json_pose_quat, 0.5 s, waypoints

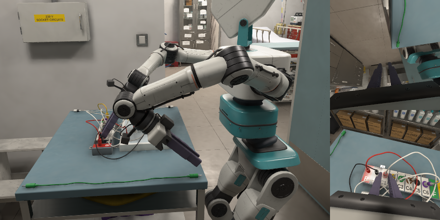R 648 41 56, 55 2 -83, 5 -100 1, 23. L 357 403 108, -74 3 -67, -4 -100 0, 23. Base. Camera 530 1158 523, -11 -94 -32, -99 12 -2
{"right": {"position": [0.648, 0.041, 0.056], "rotation": [0.003, -0.957, -0.025, -0.289], "gripper": 0.023}, "left": {"position": [0.357, 0.403, 0.108], "rotation": [0.006, -0.913, 0.019, 0.407], "gripper": 0.023}, "base": [0.000, 0.000, 0.000]}

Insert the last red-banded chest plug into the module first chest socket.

{"right": {"position": [0.630, 0.037, 0.130], "rotation": [0.021, -0.953, -0.023, -0.302]}, "left": {"position": [0.362, 0.351, 0.086]}}
